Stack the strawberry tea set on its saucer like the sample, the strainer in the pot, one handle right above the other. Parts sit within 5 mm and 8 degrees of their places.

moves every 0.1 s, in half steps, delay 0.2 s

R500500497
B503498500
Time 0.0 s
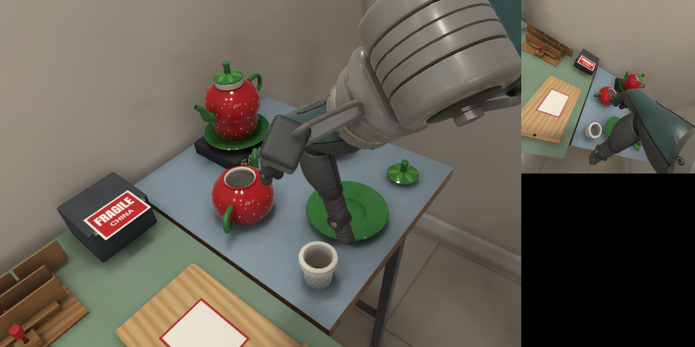C542 R507577323500600500440500580096t515488623i521606624m504606625r487607622l472604602e593548342

B511491500
B523482500
B535474500
B543468500
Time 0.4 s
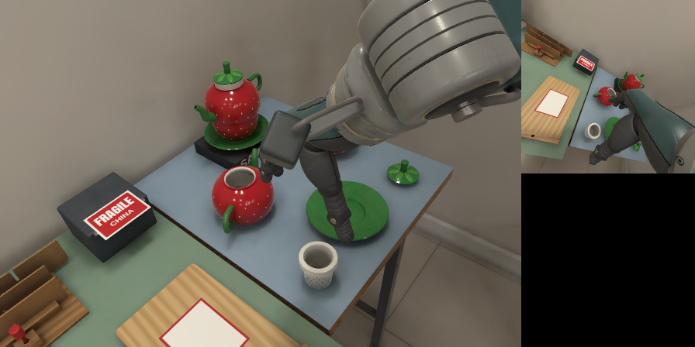C542 R507577325500600501440500580096t515488623i521606624m504606625r487607622l472604602e593548344

B548464501
R500498497 B549463501
B548464500
B543467500
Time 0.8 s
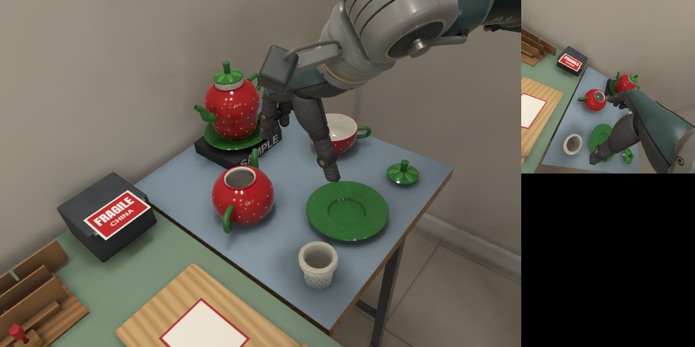C542 R506578349501600500440500580096t515488623i521606624m504606625r487607622l472604602e593548364

B535473500
B525480500
B514489500
hold
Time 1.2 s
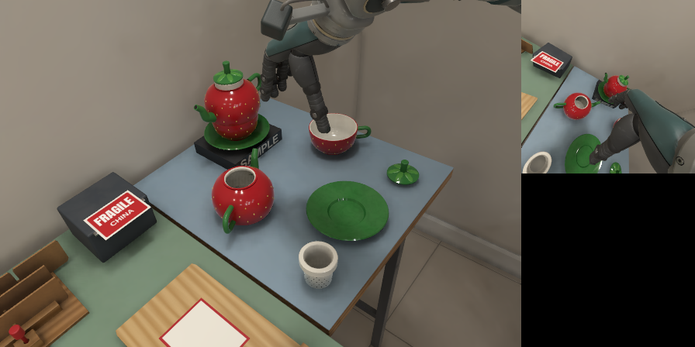C542 R507578371500600500440500580096t515488623i521606624m504606625r487607622l472604602e593548387

hold
hold
hold
hold
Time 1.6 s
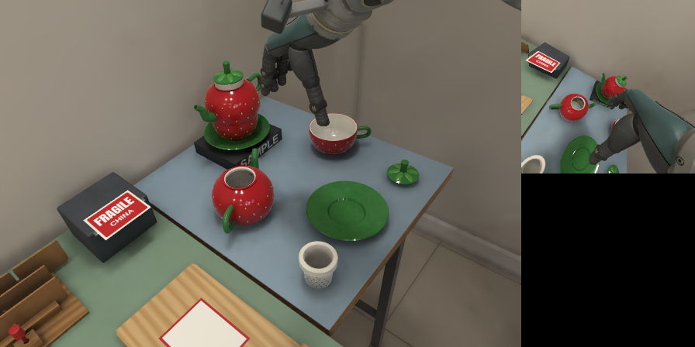C542 R507577372500600500439500580096t515488623i521606624m504606625r487607622l472604602e593548392

hold
hold
hold
R509512519497500497500t500502501i500498501m500498500r500498500l500499501
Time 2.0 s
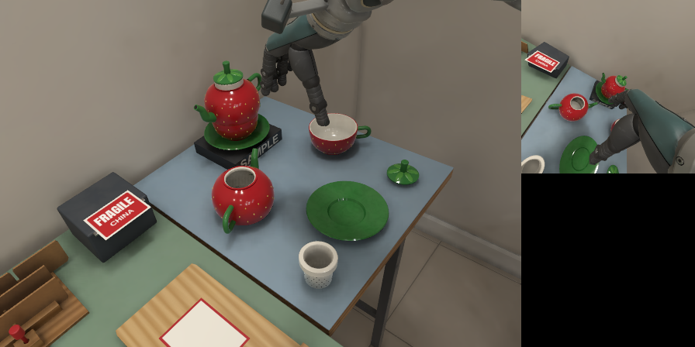C542 R507577373500600500440500580096t515488623i521606624m504606625r487607622l472604602e594548392

R517528546493500495500t500507501i500493501m500492500r500492500l500495503
R526544575491498492500t500511501i500489501m500488500r500488500l500492504
R528552590489498491500t500513500i500487500m500488500r500488500l501492504
R528556595488498489500t500512500i500489500m500488500r500488500l501492504
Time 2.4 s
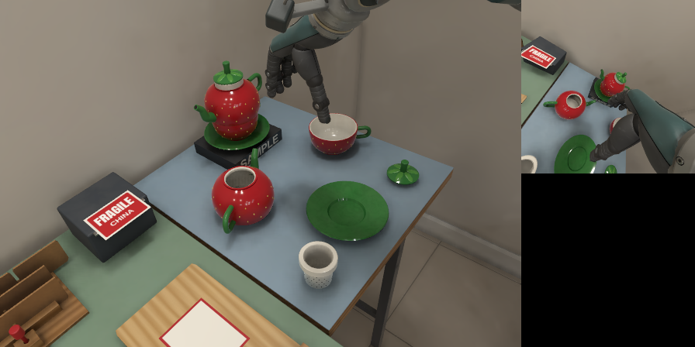C542 R509581379503600497439504579092t515493624i521600626m504601625r488601622l472601604e597550393

R525556595485498489500t500512500i500489500m500488500r500488500l500492503
R521558596485498489500t500514500i500488500m500488500r500488500l500490502
R518558596487498488500t500513500i500489500m500488500r500488500l500488501
R517562595488498489500t500511500i500489500m500489500r500489500l500488500
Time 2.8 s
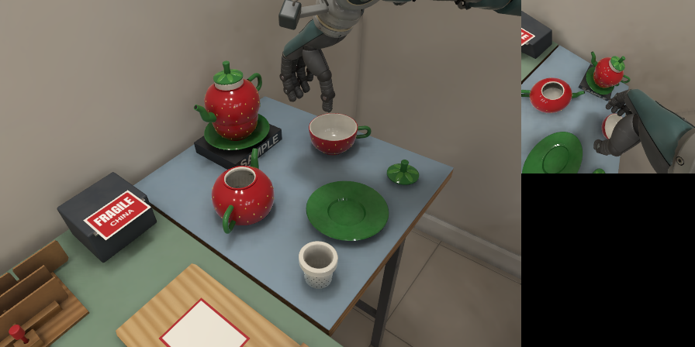C542 R515593399511598486439517577061t515509624i521584626m504585625r488585622l472590609e606556395

R514562594489498491500t500503500i500498500m500499500r500494500
R513568590489498491500t501514497i500492498m500496499r500497500l500495500
R512568583493500492500t500501500i500498500m500497500
R510562566496500495500t500505499i500495499m500497499r500499500
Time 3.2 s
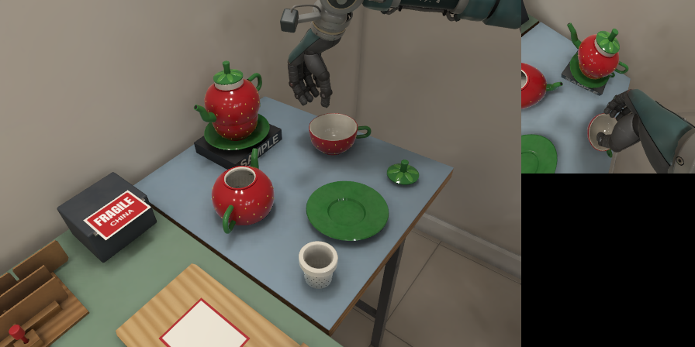C542 R518606419519596477439530574039t515521624i521574625m504575625r488573622l472576609e606561395

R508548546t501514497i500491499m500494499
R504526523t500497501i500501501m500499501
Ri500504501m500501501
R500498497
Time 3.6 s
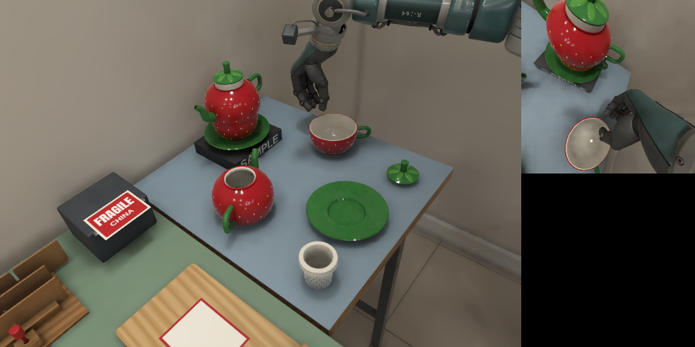C542 R520618432522594473440534572019t516533622i521565624m504569624r488572622l472574609e602566394

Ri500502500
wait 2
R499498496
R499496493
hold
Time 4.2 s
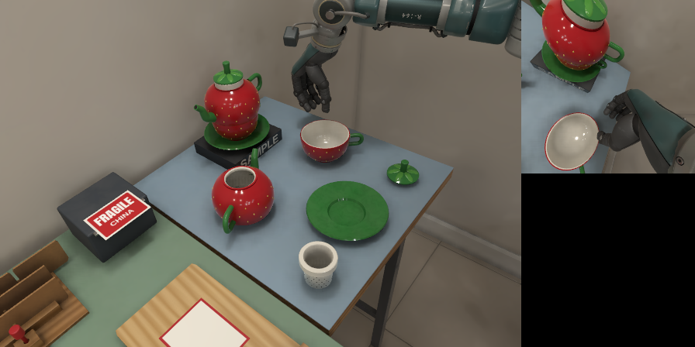C542 R520618432521594474440534573034t515522625i521571625m504572625r488572622l472574609e602567394

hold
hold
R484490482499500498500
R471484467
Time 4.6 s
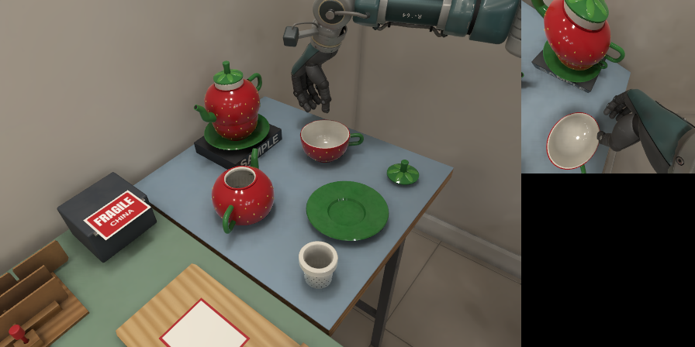C542 R520618432521594474440534573034t515522625i521571625m504572625r488572622l472574609e602567394

R468492464499498498500
R479508473
R490510485
hold
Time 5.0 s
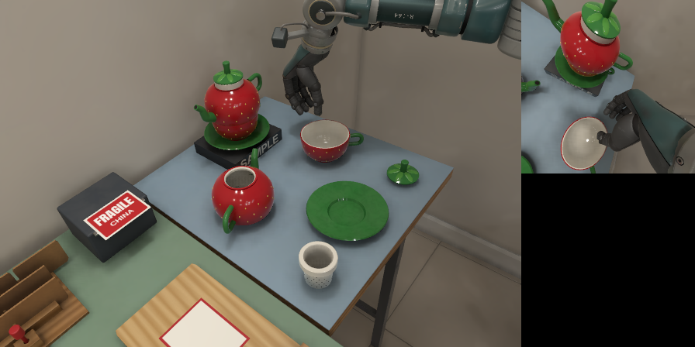C542 R515616426522594473440535572034t515522625i521571625m504572625r488572622l472574609e598566393

hold
R499516496500502500500
R499532496
R499542496
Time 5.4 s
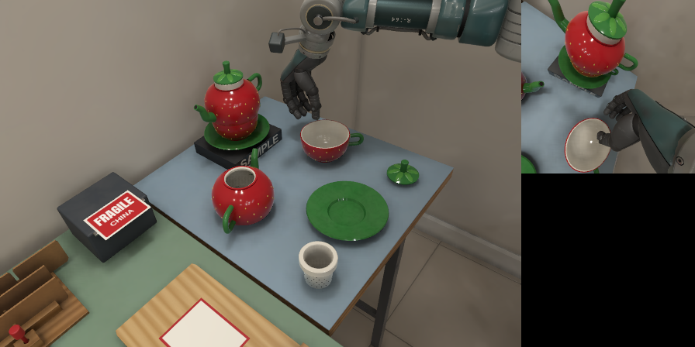C542 R514618426522594473440535572034t515522625i521571625m504572625r488572622l472574609e598566393

R500538497t500504500i500497500m500497500r500497500l500498500
R500532497t500506500i500495500m500495500r500495500l500496500
R500524497t500506500i500495500m500495500r500495500l500495500
R500514497t500505500i500495500m500495500r500495500l500495500
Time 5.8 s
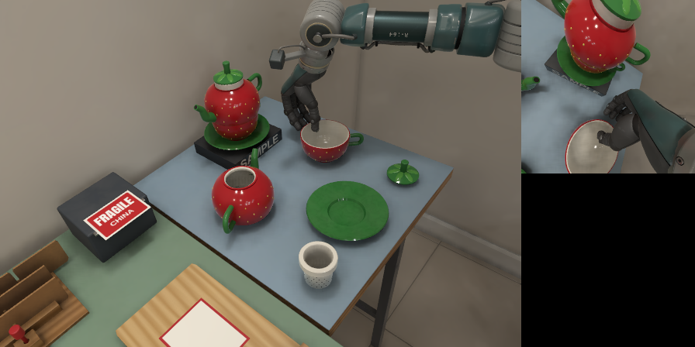C542 R514626425522594473441535572030t515524625i521569625m504570625r488570622l472573609e597570393

R500506497t500505500i500495500m500495500r500495500l500495500
Rt500504500i500495500m500495500r500495500l500494500
Rt500505500i500495500m500495500r500495500l500494500
Rt500505500i500495500m500495500r500495500l500494500
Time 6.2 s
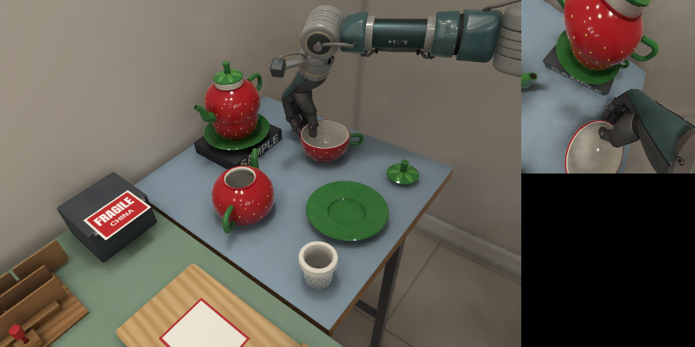C542 R514629425522594473441535572017t515531625i521563625m504563626r488564622l472567610e597571392

Rt499505500i500494500m500494500r500495500l500494500
Rt499505500i500494500m500494500r500494500l500494500
Rt500505500i500494500m500494500r500494500l500494500
Ri500495500m500495500r500495500l501495500
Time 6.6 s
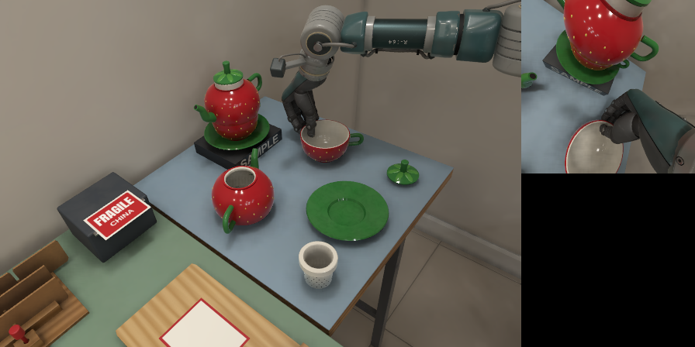C542 R514629425522594473441535572004t515537625i521556626m504556626r488557622l472559610e597571392

Rt501509497i500495498m500498498r500495500l501495500
Rt502519492i499492496m500496497
Rt503526488i499489494m500495496
R500496494500502500500t503523489m501494496
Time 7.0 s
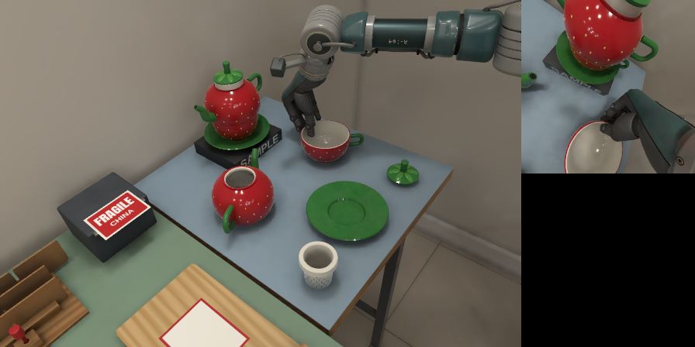C542 R514629425522594473441535572000t515539625i521553626m504554626r488550622l473552610e597571392

R504480483500510500500t503522490i499485494m501492496r500498499l500498500
R509464471500520500500
R517460456500530500500
R521464445500536500500
